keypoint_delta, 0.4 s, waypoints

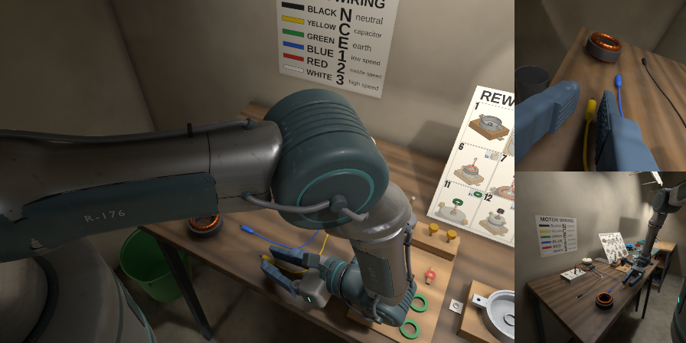R -18 702 426, -75 34 56, 57 -6 82, 24. Camera 1557, -6 72 69, 100 8 0

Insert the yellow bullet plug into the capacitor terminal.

R490517508504500507495501494
